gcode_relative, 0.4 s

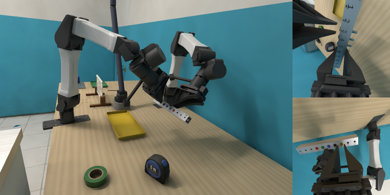R 320 26 157, -6 79 -61, -100 -4 4, 17. L 369 65 146, 8 -66 -75, -5 74 -67, 25. Camera 828 -361 384, -80 51 -33, 51 85 8

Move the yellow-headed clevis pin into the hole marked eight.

T1 G91 G1 X-1.7 Y1.3 Z-2.6 A0.0 B0.1 C-0.2 S16.9
T2 G91 G1 X0.0 Y0.0 Z0.0 A0.0 B0.0 C0.0 S14.5
